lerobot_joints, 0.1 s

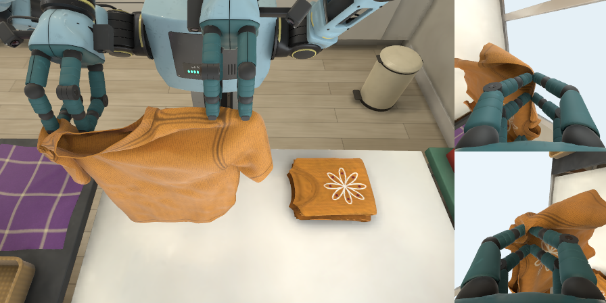R joints 141 44 -91 107 -93 88 63, 494 -148 465, 81 0 -59, -59 0 -81, 0, tips 19 -10 129, 19 6 127, -19 5 128, -19 -5 128. L joints 151 24 -99 92 -84 83 67, 493 53 495, 81 0 -59, 59 0 81, 0, tips 19 10 129, 19 -5 127, -19 -7 128, -19 8 129. Torso joints 594. Base. Camera 715 58 749, -54 -2 -84, -2 100 -1
{"right_j1.pos": 141.5, "right_j2.pos": 43.8, "right_j3.pos": -91.1, "right_j4.pos": 106.8, "right_j5.pos": -92.6, "right_j6.pos": 87.7, "right_j7.pos": 63.1, "right_grip.pos": 0, "right_thumb_x.pos": 18.8, "right_thumb_y.pos": -9.5, "right_thumb_z.pos": 128.9, "right_index_x.pos": 18.6, "right_index_y.pos": 5.8, "right_index_z.pos": 127.4, "right_middle_x.pos": -18.6, "right_middle_y.pos": 4.9, "right_middle_z.pos": 127.8, "right_ring_x.pos": -18.6, "right_ring_y.pos": -5.1, "right_ring_z.pos": 127.9, "left_j1.pos": 150.9, "left_j2.pos": 24.0, "left_j3.pos": -99.2, "left_j4.pos": 92.1, "left_j5.pos": -84.0, "left_j6.pos": 83.4, "left_j7.pos": 67.1, "left_grip.pos": 0, "left_thumb_x.pos": 18.9, "left_thumb_y.pos": 9.9, "left_thumb_z.pos": 129.0, "left_index_x.pos": 18.6, "left_index_y.pos": -4.6, "left_index_z.pos": 127.3, "left_middle_x.pos": -18.6, "left_middle_y.pos": -6.8, "left_middle_z.pos": 128.4, "left_ring_x.pos": -18.6, "left_ring_y.pos": 8.0, "left_ring_z.pos": 128.7, "t1.pos": 594.1, "forward.pos": 0.0, "left.pos": 0.0, "turn_left.pos": 0.0}

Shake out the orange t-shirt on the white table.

{"right_j1.pos": 142.9, "right_j2.pos": 40.8, "right_j3.pos": -89.9, "right_j4.pos": 99.6, "right_j5.pos": -97.2, "right_j6.pos": 85.7, "right_j7.pos": 59.1, "right_grip.pos": 0, "right_thumb_x.pos": 18.7, "right_thumb_y.pos": 9.2, "right_thumb_z.pos": 118.9, "right_index_x.pos": 18.6, "right_index_y.pos": -17.8, "right_index_z.pos": 113.0, "right_middle_x.pos": -18.6, "right_middle_y.pos": -19.0, "right_middle_z.pos": 112.4, "right_ring_x.pos": -18.6, "right_ring_y.pos": 19.0, "right_ring_z.pos": 112.5, "left_j1.pos": 152.2, "left_j2.pos": 21.2, "left_j3.pos": -98.7, "left_j4.pos": 84.3, "left_j5.pos": -88.8, "left_j6.pos": 81.6, "left_j7.pos": 62.6, "left_grip.pos": 0, "left_thumb_x.pos": 18.6, "left_thumb_y.pos": -7.4, "left_thumb_z.pos": 119.6, "left_index_x.pos": 18.6, "left_index_y.pos": 19.0, "left_index_z.pos": 111.8, "left_middle_x.pos": -18.6, "left_middle_y.pos": 19.7, "left_middle_z.pos": 111.4, "left_ring_x.pos": -18.6, "left_ring_y.pos": -19.3, "left_ring_z.pos": 111.3, "t1.pos": 593.9, "forward.pos": -0.1, "left.pos": 0.0, "turn_left.pos": 0.0}
